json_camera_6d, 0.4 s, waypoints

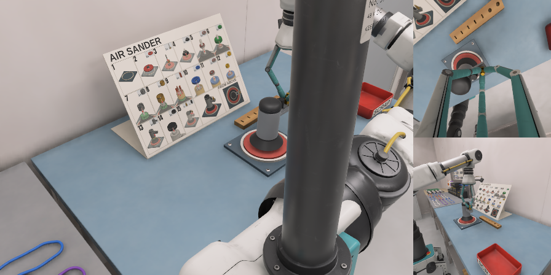R 218 -115 1041, 4 80 60, 94 17 -29, 8, tips 0 -9 199, 9 6 199, -10 5 199. Base. Camera 705, -1 -78 -62
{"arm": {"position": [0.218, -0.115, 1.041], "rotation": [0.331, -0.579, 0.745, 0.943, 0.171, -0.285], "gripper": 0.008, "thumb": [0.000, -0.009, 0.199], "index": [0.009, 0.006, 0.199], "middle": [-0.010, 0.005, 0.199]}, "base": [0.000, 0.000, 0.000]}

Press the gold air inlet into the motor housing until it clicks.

{"arm": {"position": [0.219, -0.108, 1.045], "rotation": [0.330, -0.578, 0.746, 0.943, 0.171, -0.285], "gripper": 0.000, "thumb": [0.000, -0.003, 0.197], "index": [0.000, 0.001, 0.195], "middle": [-0.001, 0.000, 0.195]}, "base": [0.000, 0.000, 0.000]}
